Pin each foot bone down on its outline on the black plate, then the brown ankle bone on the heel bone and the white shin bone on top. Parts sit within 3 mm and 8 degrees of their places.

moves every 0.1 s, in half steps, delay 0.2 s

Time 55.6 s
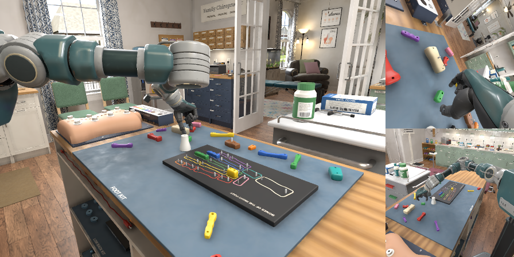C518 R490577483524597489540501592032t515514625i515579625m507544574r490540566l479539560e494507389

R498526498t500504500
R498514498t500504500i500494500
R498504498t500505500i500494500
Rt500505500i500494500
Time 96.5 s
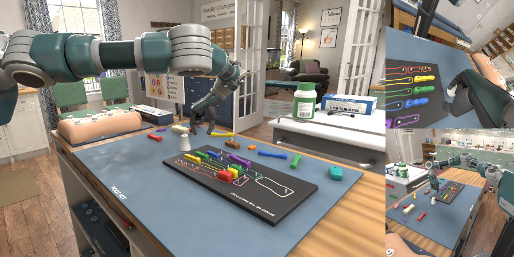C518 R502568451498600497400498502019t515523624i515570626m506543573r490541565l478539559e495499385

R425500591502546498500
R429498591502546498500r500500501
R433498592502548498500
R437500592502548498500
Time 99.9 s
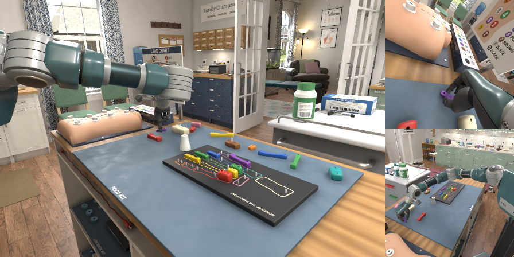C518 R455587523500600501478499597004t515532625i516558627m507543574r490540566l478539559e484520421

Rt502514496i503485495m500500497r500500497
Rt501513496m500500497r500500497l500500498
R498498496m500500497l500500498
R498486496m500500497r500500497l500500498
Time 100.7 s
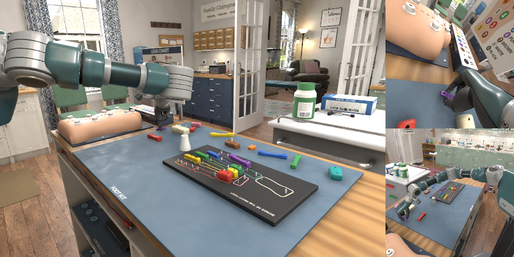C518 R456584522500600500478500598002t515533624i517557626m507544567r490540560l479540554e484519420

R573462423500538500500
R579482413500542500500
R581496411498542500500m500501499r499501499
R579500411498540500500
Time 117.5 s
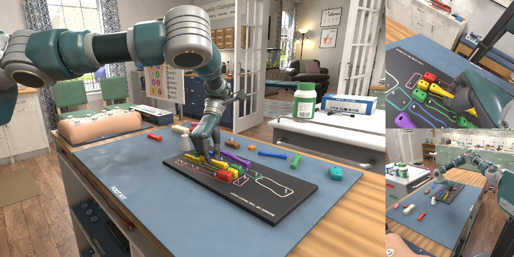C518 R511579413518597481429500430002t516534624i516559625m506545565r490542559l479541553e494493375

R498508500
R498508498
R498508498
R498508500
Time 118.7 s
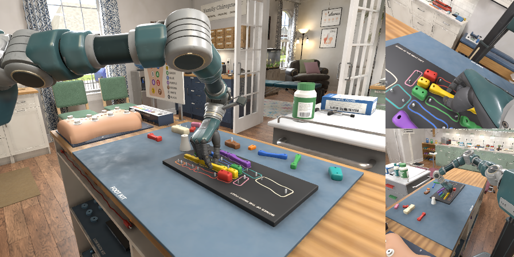C518 R511582413518597481429499430002t516534624i516559625m506545565r490542559l479541553e494494377

R496482502t501498500i500502500
R492468506t501497500i500503500
R479450523504500502500t500492500i500508500m500499503r500500502l500500502
R462438545506500506500t499490500i499511500m500498504r500498503l500498503
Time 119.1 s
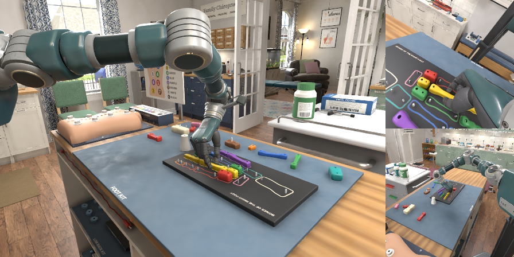C518 R511581413518597481429499430005t516532624i516561626m506545566r490542559l479541553e494494376

R445450568510500510500m500500503r500497504
R435472586512500512500m500500502r500498503l501499503
R430488593512500512500m500500502r500500502
R428494595514500513500t500499500m500500502r500500502
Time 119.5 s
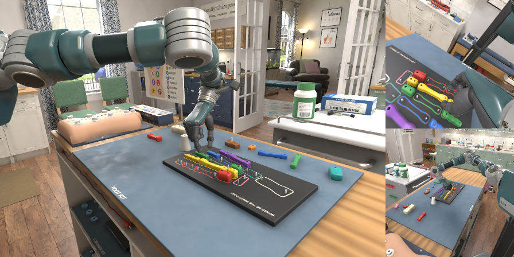C518 R505571420515598485429500430017t516524624i515570626m506543569r490540561l479539556e494494377

R428498593514500513500m500500502r500500502l500500502
R429498591514500513500m500500502r500500502
R429498591514500513500m500500502r500501501
R429498591514500513500m500500502r500501501
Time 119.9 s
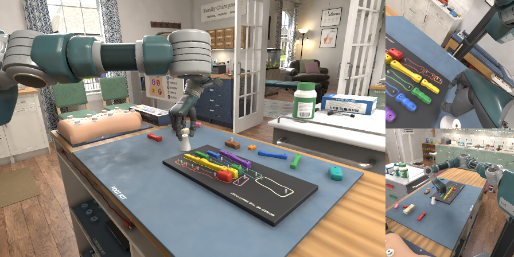C518 R488568444504600495429500430021t515522624i515573626m506543571r490539565l479539558e495502389

R428498593514500513500m500500502
R429498591514500513500e477528573
R429498591516500513500e475520569
R431502589516500513500
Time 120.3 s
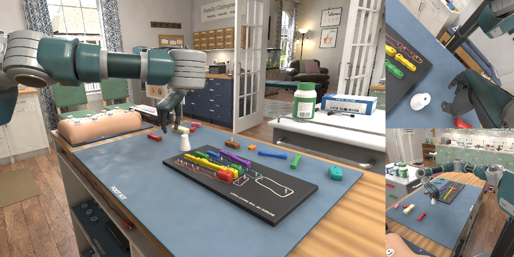C518 R473569466495600505429500430021t515521624i515573626m506543574r490540566l479539559e492511404

R437518582514500513500
R445536572512502510500
R464542547508502506500
R481534521
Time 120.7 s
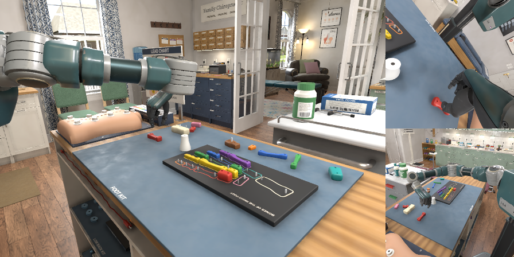C518 R458570486485598515429500430021t515521624i515573626m506543574r490540566l479539559e486516419

R494518504
R496506498
hold
R498498498
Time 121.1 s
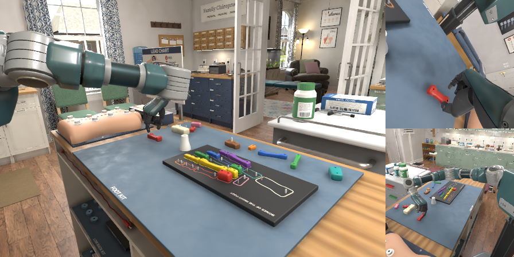C518 R453578493483597518428500430021t515521624i515573626m506543574r490540566l479539559e482520425

hold
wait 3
R498510498t500505500i500494500
R500524498
R500532496t500505500i500493500
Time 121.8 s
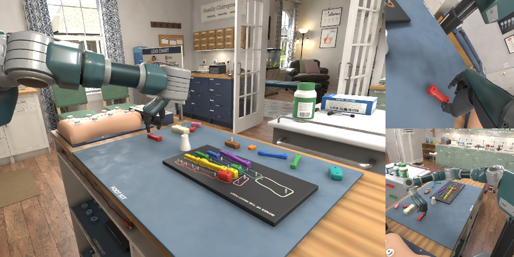C518 R453578493483597518428500430021t515521624i515573626m506543574r490540566l479539559e482520425

R498532496502498500500t500504500i500493500
R498526498t500504500i501493500
R498514498500500500500t500504500i501493500
R498506498t499504500i500497500
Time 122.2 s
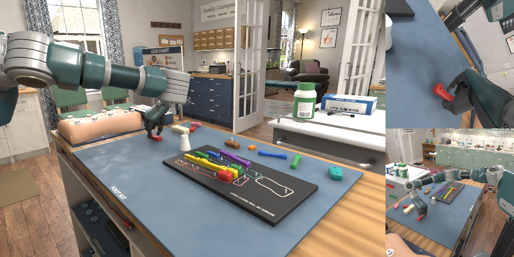C518 R453585493482597518429500430011t515528624i515564626m506543574r490540566l479539559e481523425

Rt500501500i500496499
Rt501506498i501492497m500500499r500500499l500500499
Rt501511496i502487495m500500497r500500497l501500497
Rt501513496i502487495
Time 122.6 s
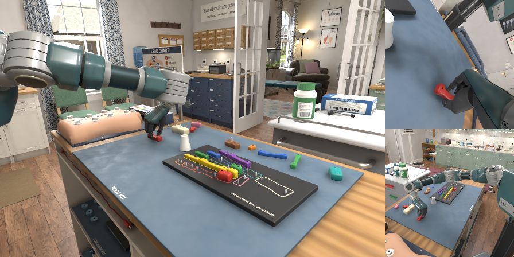C518 R454586493482597518429500430008t515529625i515561626m506543574r490540566l479539559e481523425

Rt501514496m500500497r500500497
Ri502488496m500500497r500500497l501500497
Rm500500497
R496494498m500500497r500500497
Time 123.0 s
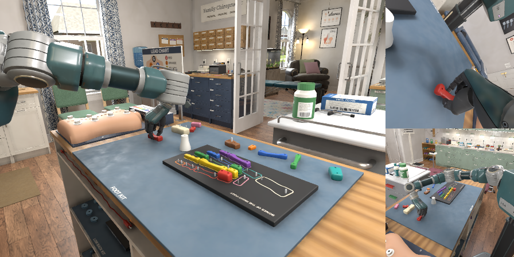C518 R454586493482597518429500430007t515529624i516559625m507543571r490540563l479539556e481523425

R496482496500502500500m500500497r500500497l500500498
R494466494500508500500
R490446488500522500500m500500497r500501498l500501498
R487432481500538500500e534464451
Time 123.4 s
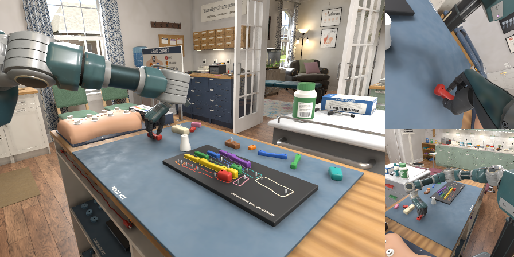C518 R453584493483597518428500431007t515530624i516559625m507544567r491540559l479539553e481523425

R487430477500552502500m500500497r499501498l500501499
R491438476500560502500
R497460476500562502500
R501482478500564502500t502513496m500501499r500502499l500501499
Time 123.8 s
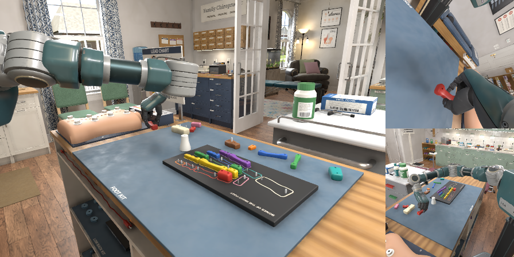C518 R451570490489597523410500457007t515530624i516559625m507544564r490541557l479540552e487516415

R509494476500564502500
R517498475500564500500
R525500473500564500500
R529500471502562500500
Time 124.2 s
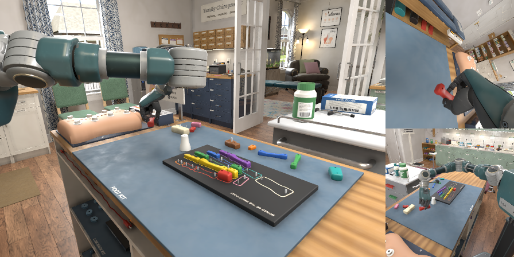C518 R453566485501597525400500503007t515530624i516559625m507545563r490542556l478541551e493509399

R535500467502562500500
R539500463500560500500
R541500462500558500500
R541500462500554500500
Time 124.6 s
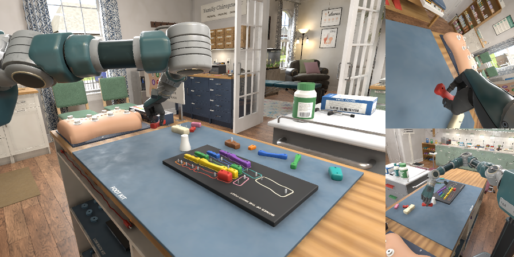C518 R460567480511597524410500543007t515530624i516559625m507545563r490542556l478541551e495498383

R542500458500550500500
R544500456500550500500e486454457
R542498454500548500500e486460455
R542498452500546500500
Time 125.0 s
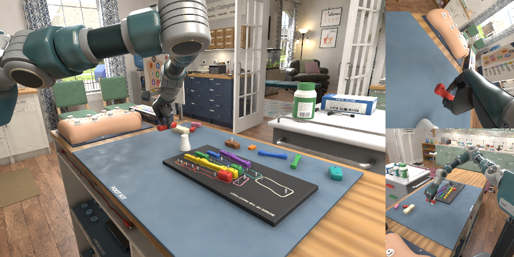C518 R471567470520597516438500578007t515530624i516559625m507545563r490542556l478541551e493487372

R542500448500546500500
R544502442500548500500
R546500436500550500500
R547500428498552500500
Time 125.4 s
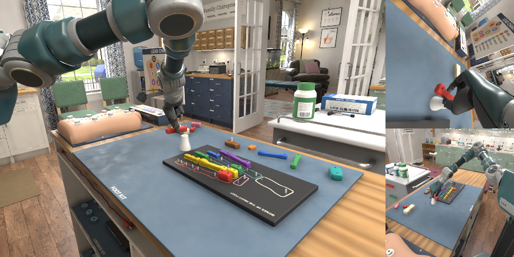C518 R481567458524597509468500595007t515530624i516559625m507545563r490542556l478541551e489479362

R549500418498554500500e473508429
R549500410500558500500
R550502402500560500500
R548502396498558500500
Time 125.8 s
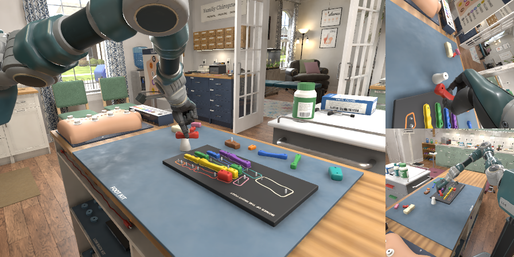C518 R492567441526597498507500600007t515530624i516559625m507545563r490542556l478541551e483478348

R544502392498558500500
R538500395498556500500e450506436
R525502415498544500500
R514506440498530500500
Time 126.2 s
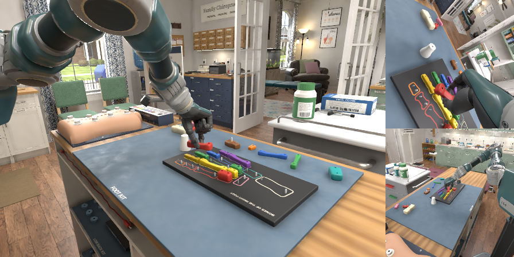C518 R501567421523597489545500589007t515530624i516559625m507545563r490542556l478541551e473479332

R507524472498516500500
R502542494
R500544502
R498536502
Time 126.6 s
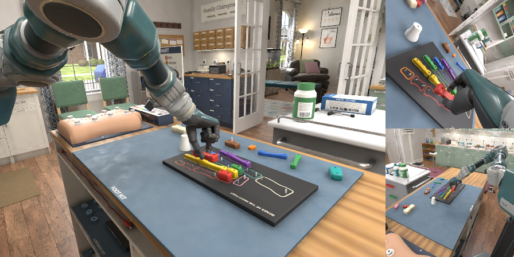C518 R505570406519597483565500576007t516530624i516559625m507545563r490542556l478541551e467481324

R496520502
hold
R498500502
hold
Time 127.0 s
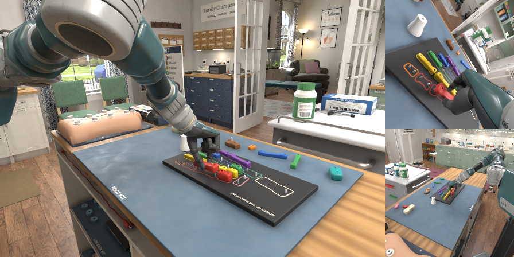C518 R505577406519597483565501576007t516530624i516559625m507545563r490542556l478541551e470486325

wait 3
R498498504
hold
R498500502
hold
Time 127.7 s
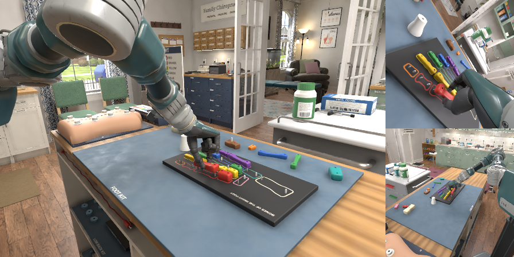C518 R505577407519597483565501576007t516530624i516559625m507545563r490542556l478541551e470486326

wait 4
R498500502500500498500
R498500502500496496500
R498500502
R498500502
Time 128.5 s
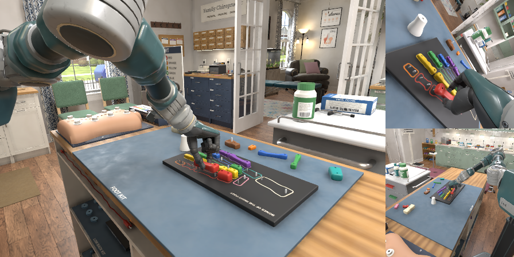C518 R505577407520596483565500576007t516530624i516559625m507545563r490542556l478541551e470487325

R498504502
R498506502
R498508502
R498510502
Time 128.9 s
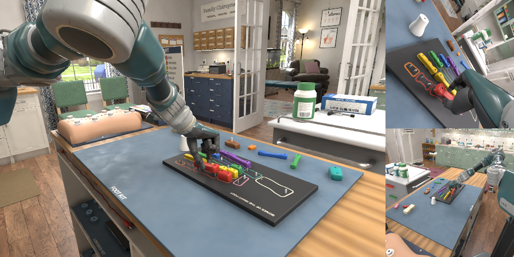C518 R505578407521596483564499577007t516530624i516559625m507545563r490542556l478541551e470487325

R498510502
R498508502
R498506502
hold
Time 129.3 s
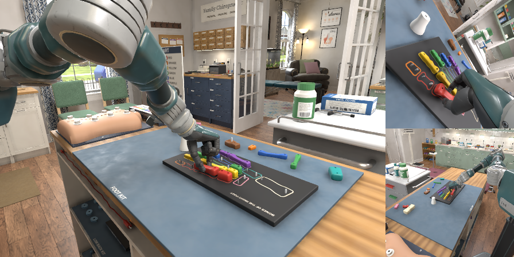C518 R505580407521596483564499577007t515530624i516559625m507545563r490542556l478541551e470489326

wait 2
R498500502t500506498i501494498
R498502502t500499500i500499500
Ri500501500
R498496500t500499500i500502500
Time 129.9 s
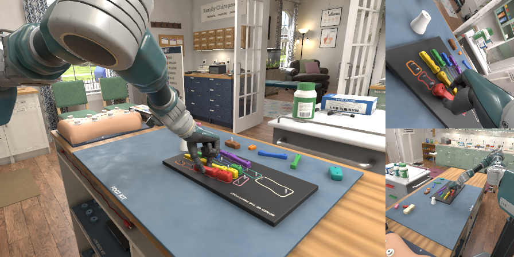C518 R505580407521596483564499577008t515529624i516560625m507545563r490542556l478541551e471489326

R498484500t500499500i500502500
R498470502t500498500i499502500
R498452502i499504500m500500502r500499502l500499501e488472496
R496442504t500500501m500499505r500499504l500499503
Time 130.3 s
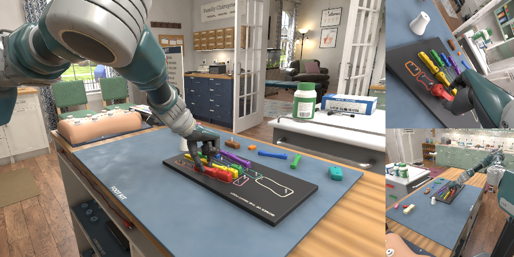C518 R506579407521596483564499577010t515528624i516561625m507545563r490542556l478541551e470488326

R493454520502506502500t500501500i500503500m500499504l500498506
R488472544506512506500m499499507r500499506
R485488575508522510500m499500504
R482496599512530512500m500501504r500499505l501500502
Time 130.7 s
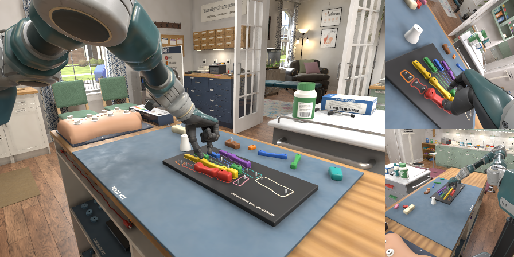C518 R505568410520597484566499575013t515527624i515566626m507544567r490541560l478539555e468482325

R480498611514532513500m500500502r500500502l501500502
R478498613514532511500m500500502r500500502
R480496613516534509500m500500502l500500502e556548608
R482496615516534509500m500500502
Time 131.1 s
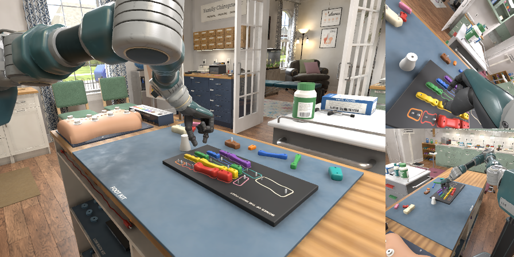C518 R501568431508599490581500559012t515528624i515566626m506544572r490540565l479539558e481490339

R484498613516532509500
R486498614518532507500
R488498614518532505500
R490498614518532505500
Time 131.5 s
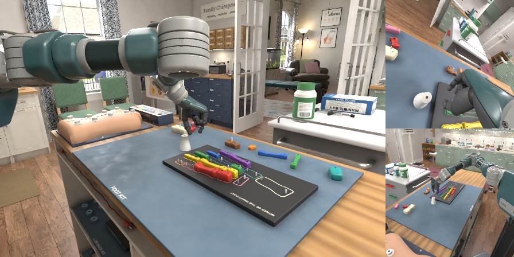C518 R498568457500600501593500537012t515528624i515566626m506543574r490540566l479539560e492498364

R492498612520532503500
R494496612520534501500e492510612
R496496612520534501500e482506611
R496496612520532501500e474506609
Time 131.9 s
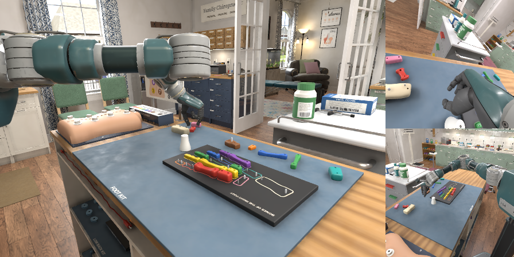C518 R496568479498599514599500516012t515528624i515566626m506543574r490540566l479539560e495503389

R498498610520534499500
R502496610522534497500
R502498608522534495500
R504502604520534493500
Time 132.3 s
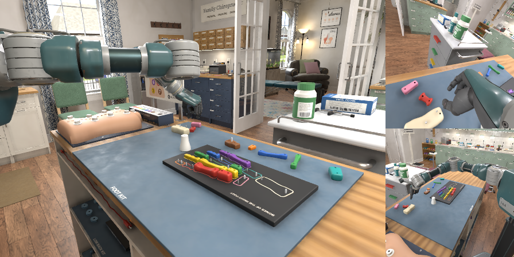C518 R497568508504595530599500487012t515528624i515566626m506543574r490540566l479539560e489504414

R505520590516530493500
R503536574514524495500e429528581
R502540544510516496500e446524554
R501530520506508496500
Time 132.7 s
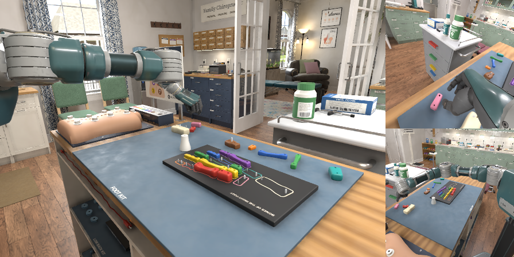C518 R498571530516590540593499464012t515528624i515566626m506543574r490540566l479539560e476509436

R502518502
hold
hold
R498498498
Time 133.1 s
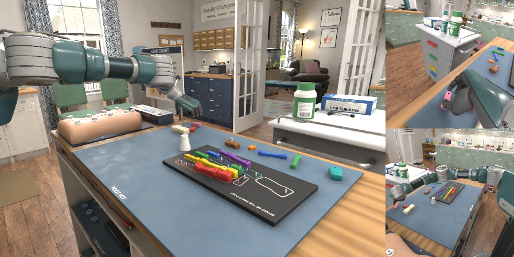C518 R499577535520589542591499459012t515528624i515566626m506543574r490540566l479539560e469513444

Rt500497501i500503500
Rt500491501i500508500
Rt500486500i500514500
Rt500483500i500517500
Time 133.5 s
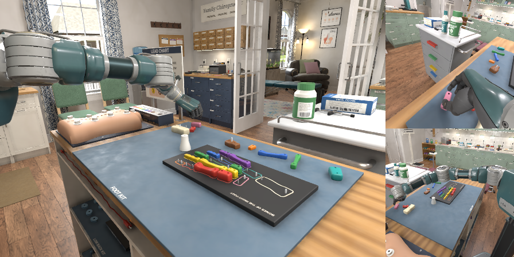C518 R499577535520589542591499459013t515527624i515567626m506543574r490540566l479539560e469513444

Rt500486500i500514500
Rt500491500
hold
hold
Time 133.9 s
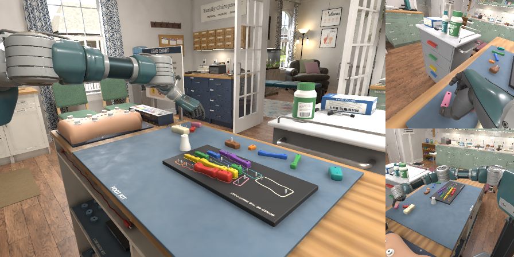C518 R499577535520589542591499459042t515508625i515586626m506543574r490540566l479539560e469513444

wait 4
R496496494
hold
hold
hold
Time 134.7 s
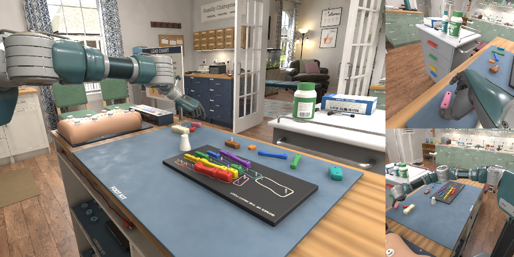C518 R499577535520589542591499459045t515506625i515588626m506543574r490540566l479539560e469513444

R498498498
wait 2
R498510498t500504500i500497500
R498524496502502500500
R498532498i500497500
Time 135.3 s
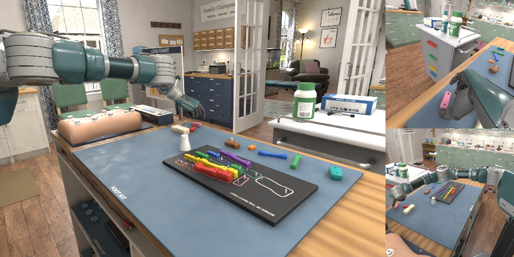C518 R499577535520589542591499459045t515506625i515588626m506543574r490540566l479539560e469513444

R498532498t500503500i500496500
R498524496t500503500
R498512496t500503500i500496500
R498504498t500503500i500496500
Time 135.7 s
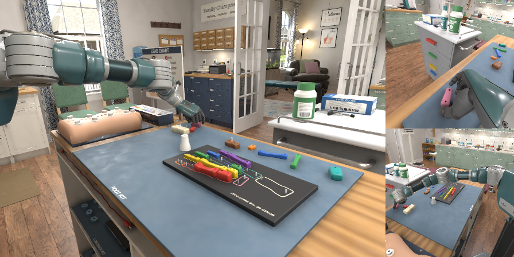C518 R499584535520588542591500458038t515510625i515583626m506543574r490540566l479539560e467516445

Rt500503500i500495500
Rt500503500i500495500
Rt500504500i500495500
Rt500504500i500499500
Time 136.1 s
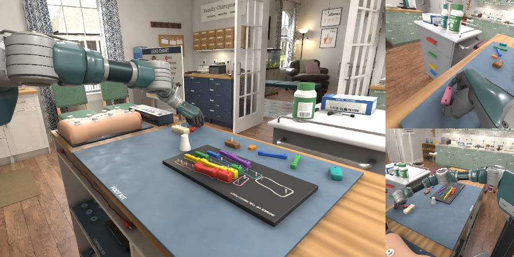C518 R499585535520588542591500458033t515513625i515579626m506543574r490540566l479539560e467518445

Rt500503499i500496499
Rt501507499i501491498m500500498r500500498l500501498
Rt501512498i501486497m500500497r500500497l501500497
Ri501487498m500500497l501501497
Rt501514498i501487498m500500497r500500497l501501497
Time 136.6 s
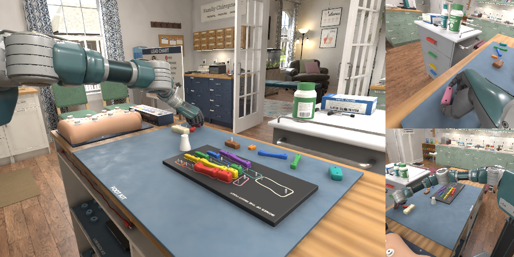C518 R499585535520588542591500458030t515515624i515576625m506543574r490540566l478539559e467518445

R498494496m500500497r500500497
R500482492500498500500m500500497l500500498
R503466484500496500500m500500497r500500497l500500498
R513446460500490500500
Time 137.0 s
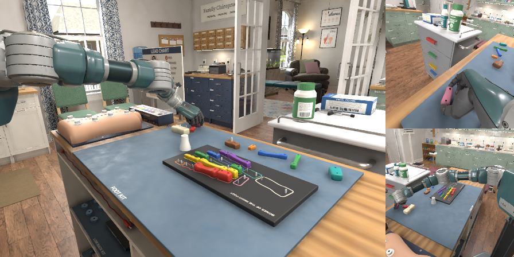C518 R499585535520588542591500458029t515515624i515575625m506543570r490540562l479540555e467517445

R525436433500482500500m500500497r500501497l500501498e577458419
R536446407500474500500e586458391
R538468389500470500500t500513498m500500497r499501498l500501498e581468369
R538486381500466500500
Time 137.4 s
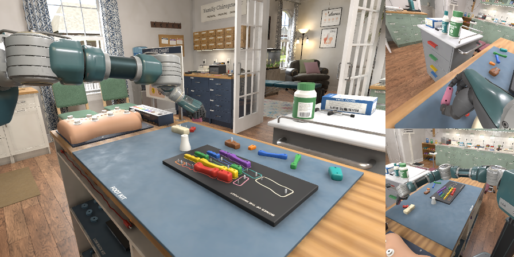C518 R502575527517588544594499465029t515515624i515575625m506544566r491540559l479540553e478511434

R536496381500466502500
R535500379498466502500m500501499r500501499
R531500379498466500500
R529500379500466500500
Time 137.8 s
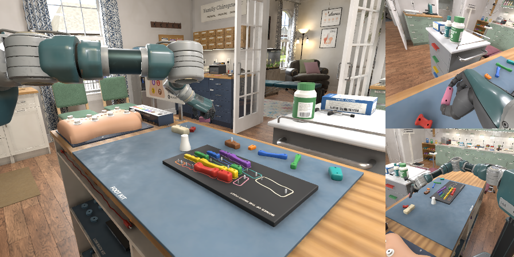C518 R510570503506588547599500488029t515515624i515575625m506544563r490541557l478541551e493505403

R529500377500468502500
R527500377500468502500e483468369
R525500379502468500500
R522500381502470500500
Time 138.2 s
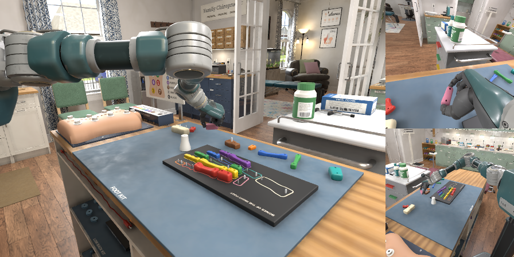C518 R516570476494589546599500513029t515515624i515575625m506544563r490542556l478541551e494498372

R520502381500470502500
R518500385500472502500
R520498389500472500500
R518496393500472498500
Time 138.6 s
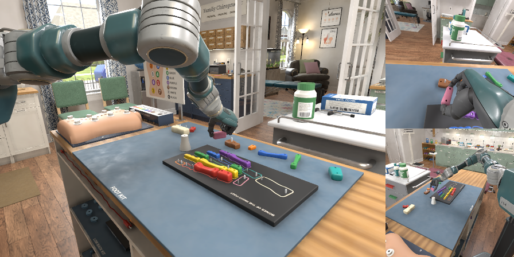C518 R521571450483589543593500536029t515515624i515575625m506544563r490542556l478541551e486489349

R518496395502474498500
R516498393502474500500e488436542
R514500388500474500500
R514500386500474500500
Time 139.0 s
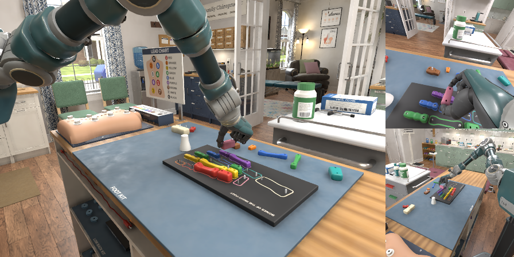C518 R524570428476589539585500552029t515515624i515575625m506544563r490542556l478541551e480468349

R512502390500474500500
R509512414500478502500
R504522442500486502500
R501526472500492500500
